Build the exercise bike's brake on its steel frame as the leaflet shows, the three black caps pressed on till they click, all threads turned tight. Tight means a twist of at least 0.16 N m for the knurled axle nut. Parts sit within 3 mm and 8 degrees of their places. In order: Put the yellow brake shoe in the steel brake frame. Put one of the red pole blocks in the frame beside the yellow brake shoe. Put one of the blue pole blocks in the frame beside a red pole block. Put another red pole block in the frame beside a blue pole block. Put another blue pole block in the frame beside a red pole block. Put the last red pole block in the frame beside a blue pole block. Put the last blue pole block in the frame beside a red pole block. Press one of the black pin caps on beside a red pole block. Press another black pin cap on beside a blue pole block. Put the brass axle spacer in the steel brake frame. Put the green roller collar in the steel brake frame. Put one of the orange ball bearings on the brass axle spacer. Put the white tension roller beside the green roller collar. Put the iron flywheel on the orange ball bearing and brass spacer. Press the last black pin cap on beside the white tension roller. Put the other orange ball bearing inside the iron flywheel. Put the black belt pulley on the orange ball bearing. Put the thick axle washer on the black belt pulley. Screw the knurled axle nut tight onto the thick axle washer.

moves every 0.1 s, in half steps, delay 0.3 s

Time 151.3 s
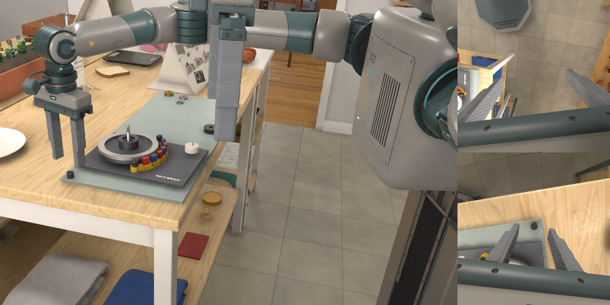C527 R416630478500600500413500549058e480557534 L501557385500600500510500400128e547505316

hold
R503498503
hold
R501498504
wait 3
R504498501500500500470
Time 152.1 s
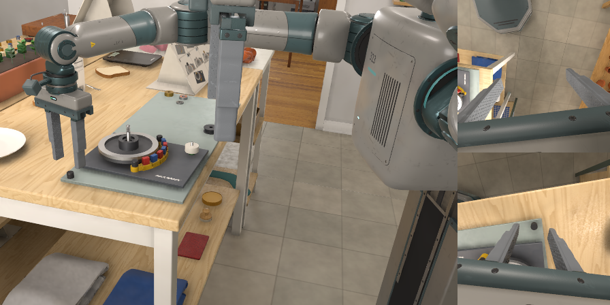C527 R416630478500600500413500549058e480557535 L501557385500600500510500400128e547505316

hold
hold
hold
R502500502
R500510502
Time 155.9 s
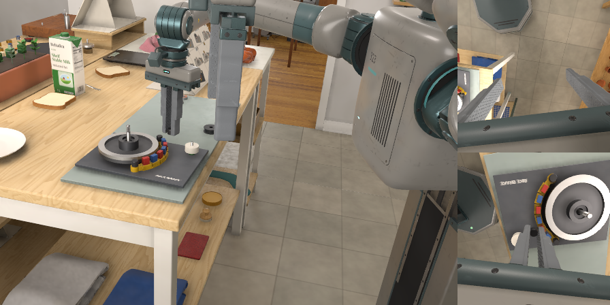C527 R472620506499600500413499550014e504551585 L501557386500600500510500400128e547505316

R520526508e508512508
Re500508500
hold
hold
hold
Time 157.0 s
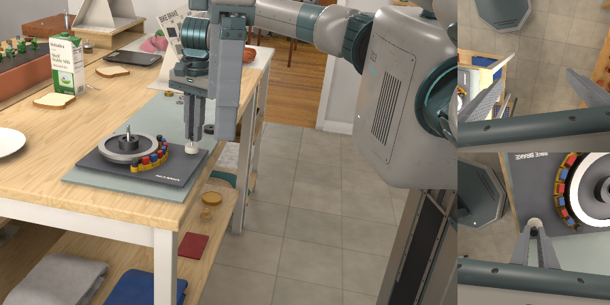C527 R485626512500600500413500550014e512554593 L501557386500600500510500400128e547505316

R502512500
R502512500
R502514500
R502514500
R502516500
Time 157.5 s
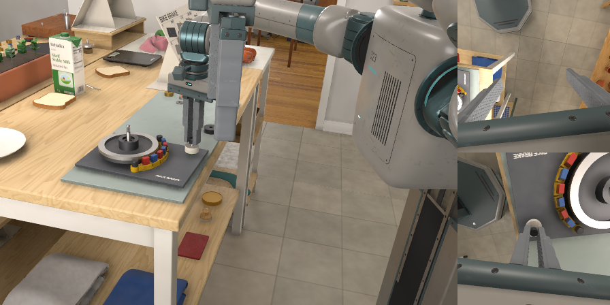C527 R485629512500600500413500550014e512555593 L501557386500600500510500400128e547505316

R502520500
R502522500
R500500500
hold
hold
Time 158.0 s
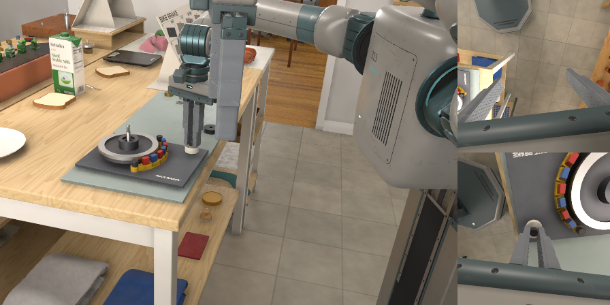C527 R485630512500600500413500550014e512556593 L501557386500600500510500400128e547505316

hold
hold
hold
R502500500500500502527
hold
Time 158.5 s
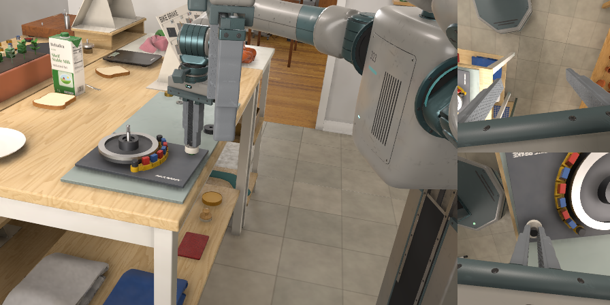C527 R485630512501600500413501550014e512556593 L501557386500600500510500400128e547505316

hold
hold
R502490502
R502466508
R499448525
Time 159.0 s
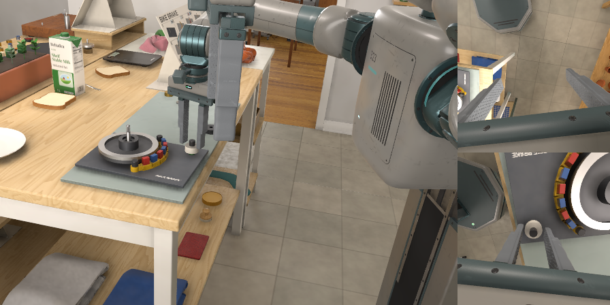C527 R485631512500600500413500550041e512556593 L501557386500600500510500400128e547505316

R493444563500502500500
R487454601500504500500
R483472631
R483486645500506500500e602500572
R480496650e600502564
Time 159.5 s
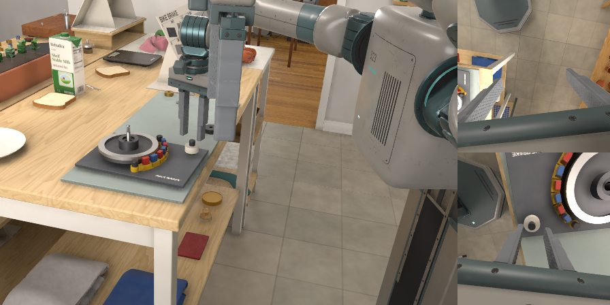C527 R484626514499600500413499550041e515553595 L501557386500600500510500400128e547505316

R480502652500506500500e596502555
R480502650e588504546
R481502649502506500500
R481502649
R481504649502506502500
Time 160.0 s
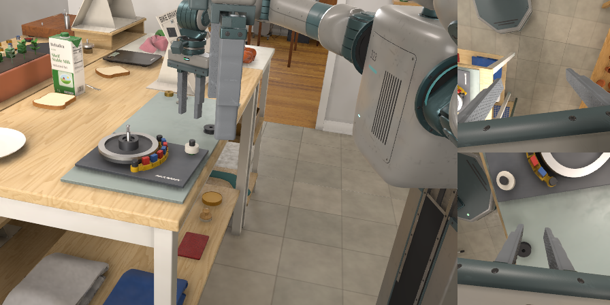C527 R480622543500600499415500553041e534553609 L501557386500600500510500400128e547505316

R481502649
R481502649502506502500
R481502649
R481502649502506500500
R480502650
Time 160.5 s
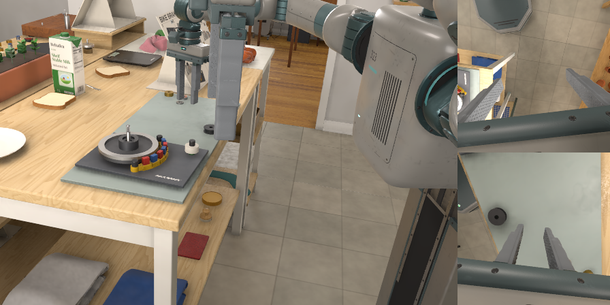C527 R476623573500600499417500556041e550554616 L501557386500600500510500400128e547505316

R479506648502506502500
R482514643
R485524628502506502500
R488532597
R491534561
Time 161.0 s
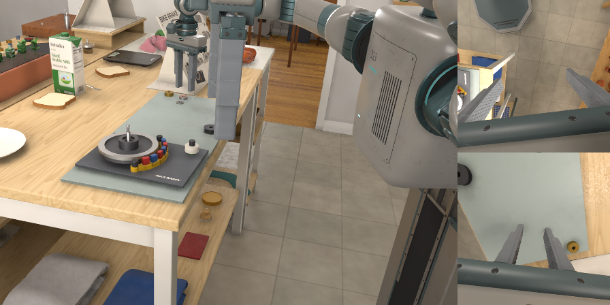C527 R471623603500600499419501558041e555555618 L501557386500600500510500400128e547505316

R494526530
R498512511
hold
hold
hold
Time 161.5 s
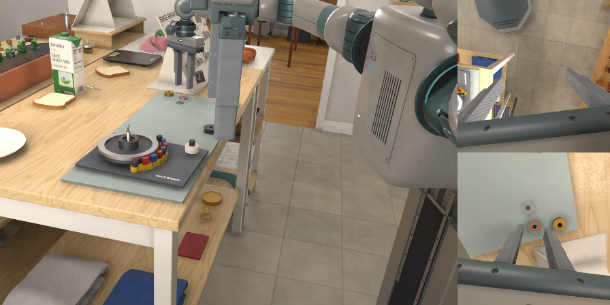C527 R469629621500600499420501560041e554556618 L501557386500600500510500400128e547505316

hold
R501498496
R501496494
R501496494
hold
hold
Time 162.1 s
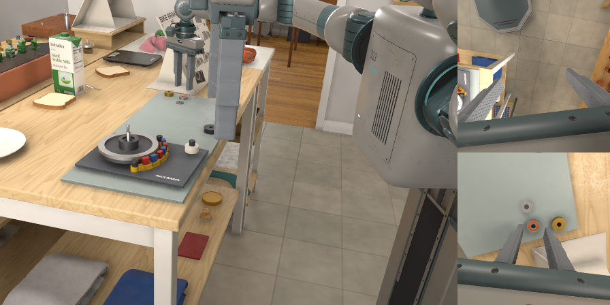C527 R469630622500600500420500560041e554557618 L501557386500600500510500400128e547505316

hold
R504508499
R504520499
R504532501
R502536500e491500498 Le497500503
R502534500
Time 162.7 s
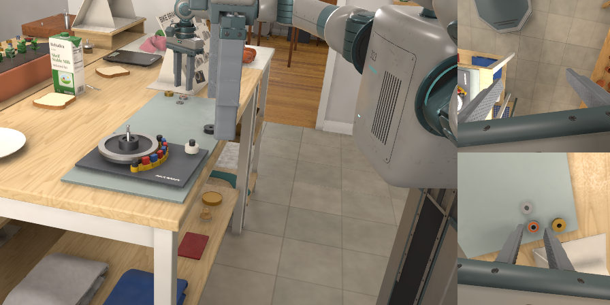C527 R469630621500600500420500560041e554557618 L501557386500600500510500400128e547505316

R502530498
hold
hold
R502502500
hold
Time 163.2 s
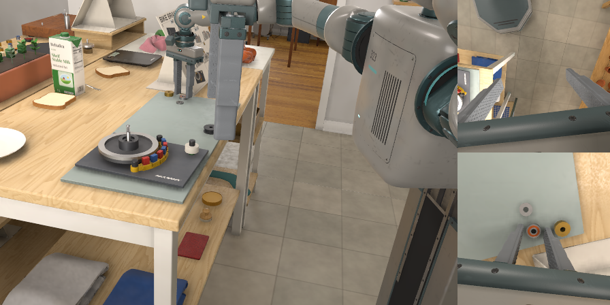C527 R469637622500600500420500560041e554557617 L501557386500600500510500400128e547505316

R502498500
hold
R502496498500500500460
R502496498500500500460
R502496498500500500470
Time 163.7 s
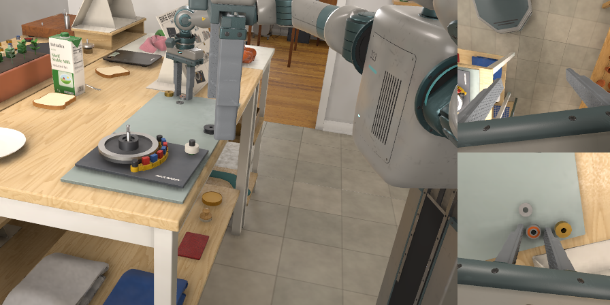C527 R469639622500600500420500560041e553557617 L501557386500600500510500400128e547505316

hold
R503484493
R501462487
R496442464
R487434429
R481440396
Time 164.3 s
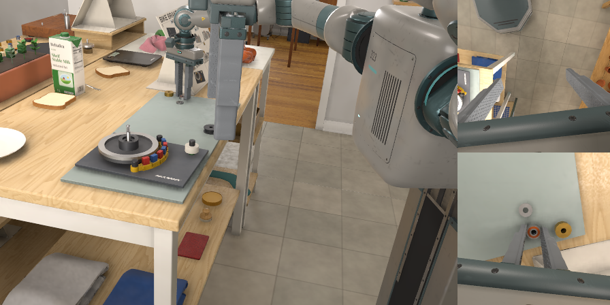C527 R469639622500600500420500560029e553557617 L501557386500600500510500400128e547505316

R474450373
R474460362
R473466358
R473468357e437488475 Le497500503
R473470357e432486470
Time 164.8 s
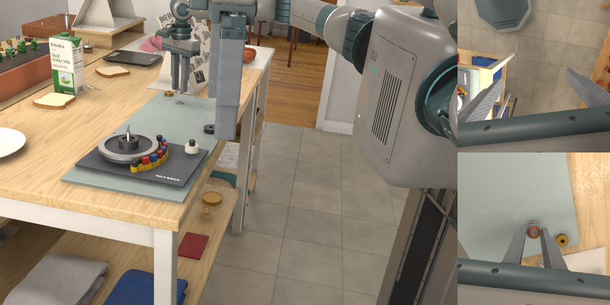C527 R466628608499600501420499561029e551556617 L501557386500600500510500400128e547505316

R473470357e427482465
R473470357
R473470357
R473470357
R473470357
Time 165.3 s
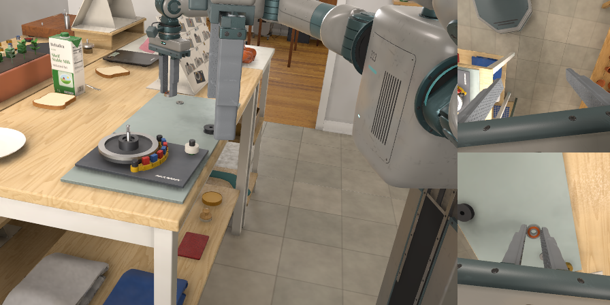C527 R460622580500600500420500561029e539553612 L501557386500600500510500400128e547505316

R473470357
R473470357
R473470357e410480424
R473472357
R473472357
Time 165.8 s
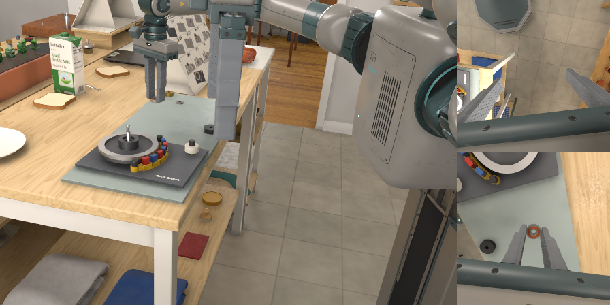C527 R454617552500600500420500561029e523551602 L501557386500600500510500400128e547505316

R474478360
R473486365
R477500384
R483516414
R492522446
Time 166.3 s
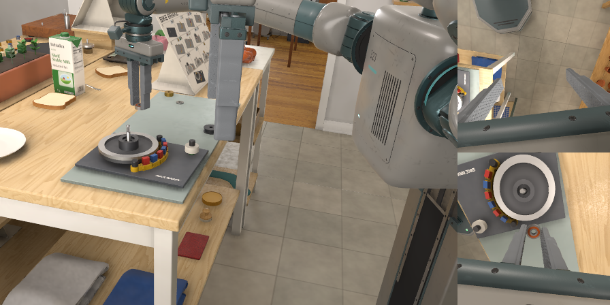C527 R448612524500600500420500561029e506547586 L501557386500600500510500400128e547504316

R498518474
hold
hold
hold
hold
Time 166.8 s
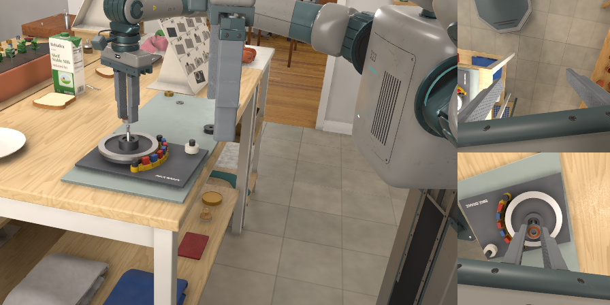C527 R445614507500600500420500561029e497548575 L501557386500600500510500400128e547504316

hold
hold
R500498502
R501498504
hold
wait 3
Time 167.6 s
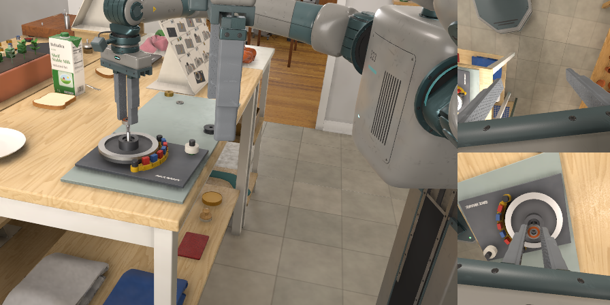C527 R444614507500600500420500560029e497549574 L501557386500600500510500400128e547504316

R504500499
R504504499
R504506499
R502508502
R502506502
R502506502
R502508500
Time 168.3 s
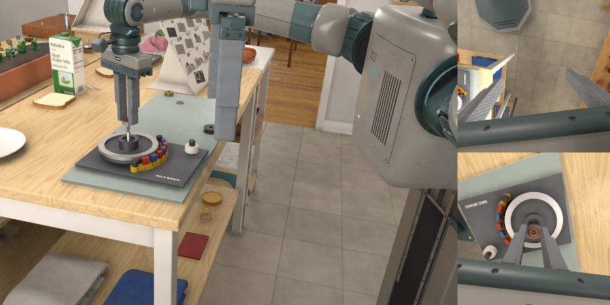C527 R445615507500600500420500560029e497549575 L501557386500600500510500400128e547504316

R502510500497500497500
R502512500495500495500e497506497
R500512502494500491500e497504495
R500512502494500491500
R500512502494500491500
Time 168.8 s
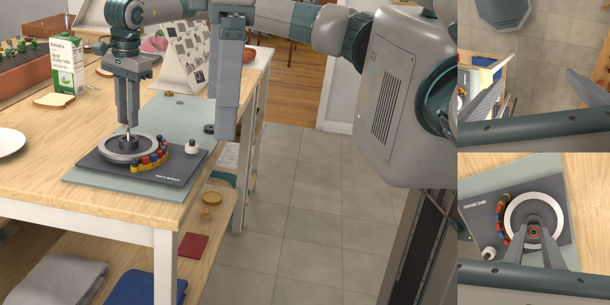C527 R445617507500600500420500560029e497550575 L501557386500600500510500400128e547504316

R500510502494500493500
R502510502
R502508502
R504506499501500504500
R504506499503500505500
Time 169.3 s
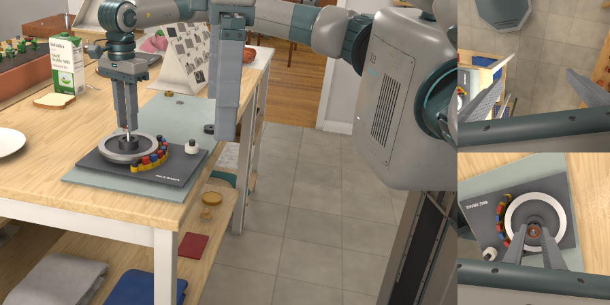C527 R444620507506600495421508560029e497551574 L501557386500600500510500400128e547505316

R504508499506500507500
R504510499506500507500
R502512500506500509500
R502514502506500509500
R502510502
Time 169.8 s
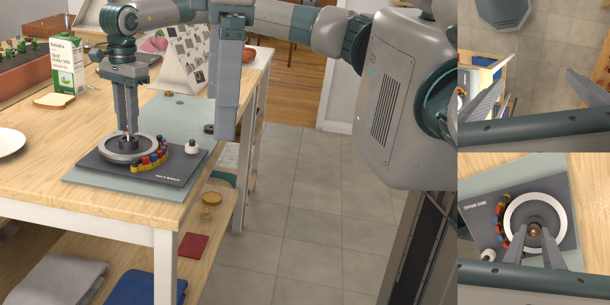C527 R445622507505600496420506560029e497552575 L501557386500600500510500400128e547505316

R502504502503500503500
hold
hold
R502498500
hold
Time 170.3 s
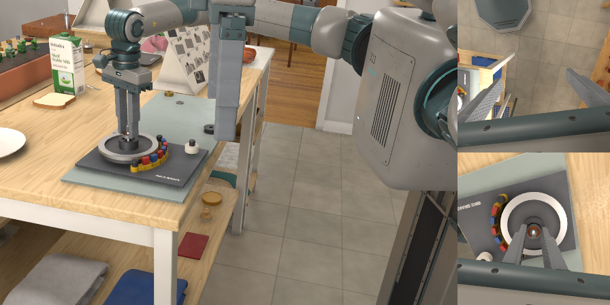C527 R445624507500600499420500560029e497552575 L501557386500600500510500400128e547505316

R502500500
R502502498495500503500
R502504498493500504500
R502504498491500504500
R502506498
R502506498
R502506498500500500500
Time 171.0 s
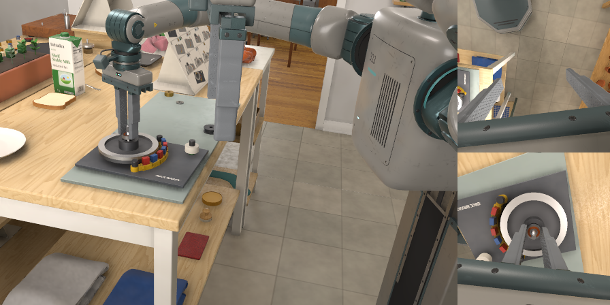C527 R445625507499600499420500560029e498553576 L501557386500600500510500400128e547505316

R502506500504500499500
R502504500506500499500
R502504502507500496500
hold
R502500502503500497500
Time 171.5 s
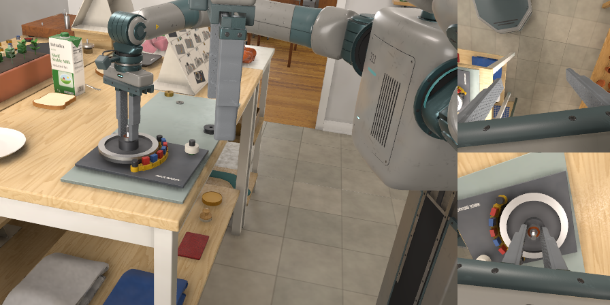C527 R445626507498600496420501560029e498554577 L501557386500600500510500400128e547505316

hold
hold
hold
R502500502500500500527
hold
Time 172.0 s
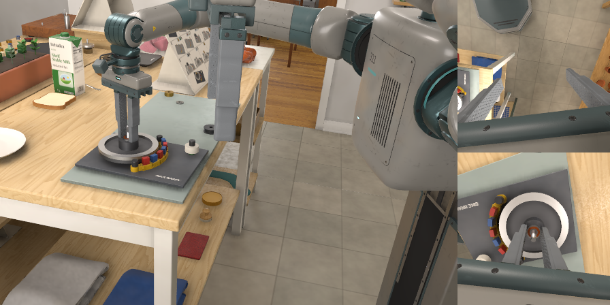C527 R445627507500600500420500560029e497554575 L501557386500600500510500400128e547505316

hold
hold
R502486500
R504462499
R510438506
R525420519
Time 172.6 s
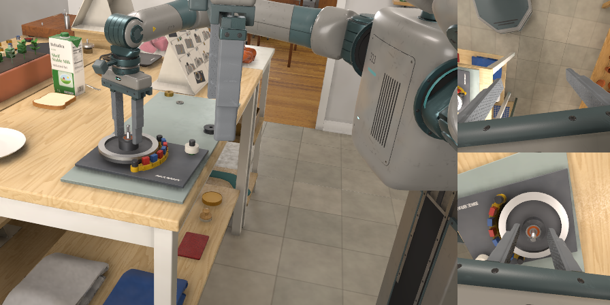C527 R445627507500600500420500560056e497554575 L501557386500600500510500400128e547505316

R546424541500498500500
R569450565500494500500
R588480583
R598506593502492500500e582506593
R601518597e590508593
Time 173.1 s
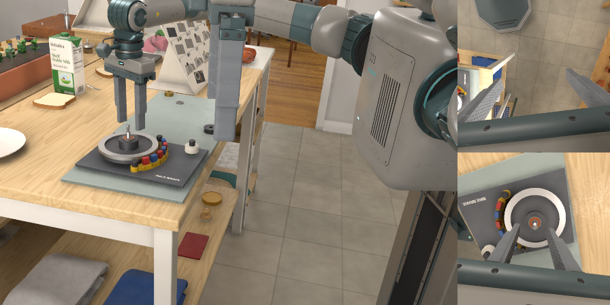C527 R447617510500600500420500560056e499549578 L501557386500600500510500400128e547505316

R603524596500492500500
R602526594500492498500
R602524594500492498500
R602524594
R602526594500494498500
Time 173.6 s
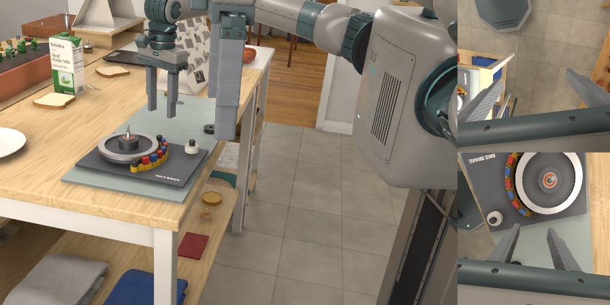C527 R463615525499600500418499557056e516549596 L501557386500600500510500400128e547504316

R600530593500494500500
R593538586502492500500
R579544573
R558546551502496498500
R535540531
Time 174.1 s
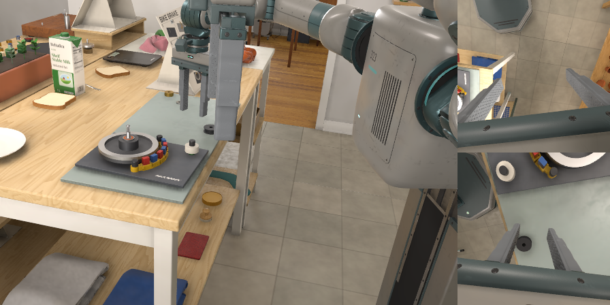C527 R483621544499600500415500553056e539553612 L501557386500600500510500400128e547505316

R518524515500498498500
hold
hold
hold
hold
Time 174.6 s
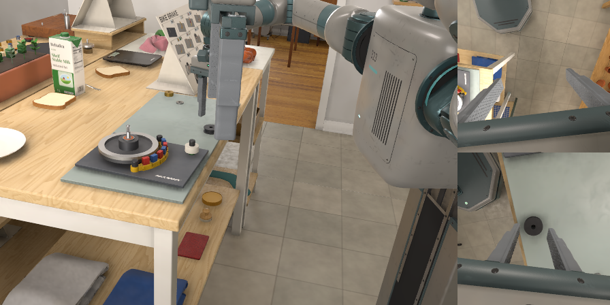C527 R496630556500600500413500550056e554556618 L501557386500600500510500400128e547505316

hold
R502498498
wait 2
R501510496
R501522496
R501534496
R502536498
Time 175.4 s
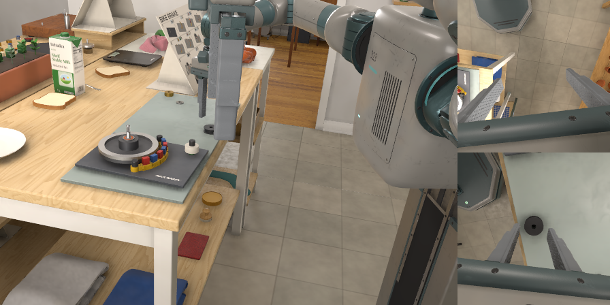C527 R496630557500600500413500550056e555556618 L501557386500600500510500400128e547505316

R502536500
R502532500
R502522500
hold
hold
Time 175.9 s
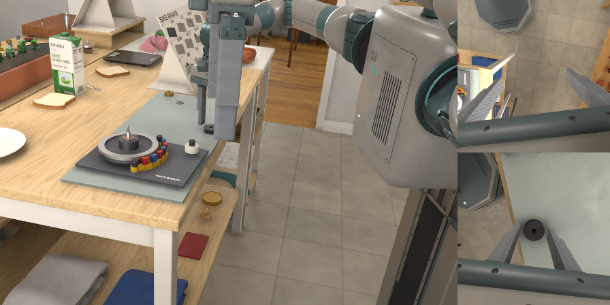C527 R496637556500600500413500550056e553557617 L501557386500600500510500400128e547505316

hold
hold
R504498499500500502460
R502498500500500502460
R502498500500500500460
R502498498500500500490
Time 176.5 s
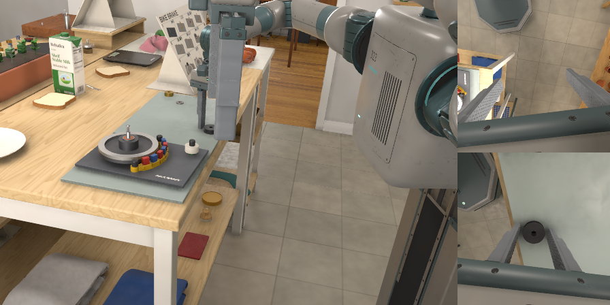C527 R496639556500600500413500550056e553558617 L501557386500600500510500400128e547505316

R499486496500500500490
R494462491500500500490
R476440475500498500500e463484490
R452426451500496500500e425480473
R427428428500494500500e394478456
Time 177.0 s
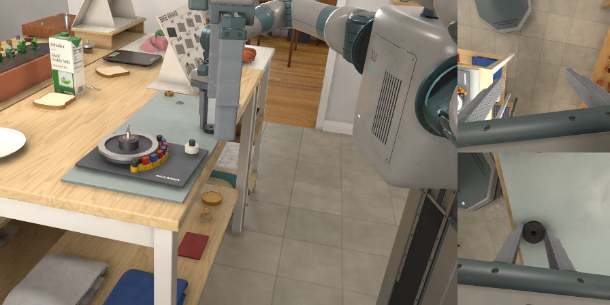C527 R496639556500600500413500550043e553558617 L501557386500600500510500400128e547505316

R411436411502492500500e370476440
R403444404500492500500
R401448401500492502500
R401452401500492502500
R400452399500492502500
